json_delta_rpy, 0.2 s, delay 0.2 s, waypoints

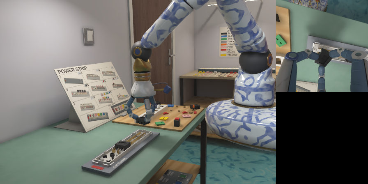R 411 249 77, -1 1 -100, 30 95 0, 35, tips 0 -18 132, 26 14 132, -26 14 132. Base. Camera 10 1021 348, 47 -86 -19, -88 -47 -4

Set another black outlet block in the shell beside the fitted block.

{"arm": {"position": {"x": 12.4, "y": 71.6, "z": -12.0}, "rotation": {"roll": 0.8, "pitch": -0.2, "yaw": 16.3}, "grip": 0.14, "thumb": {"thumb_x": 0.0, "thumb_y": 1.3, "thumb_z": -0.5}, "index": {"index_x": -8.0, "index_y": -2.2, "index_z": -4.0}, "middle": {"middle_x": 8.0, "middle_y": -2.1, "middle_z": -3.8}}, "base": {"forward": -0.7, "left": 0.1, "turn_left": 0.0}}
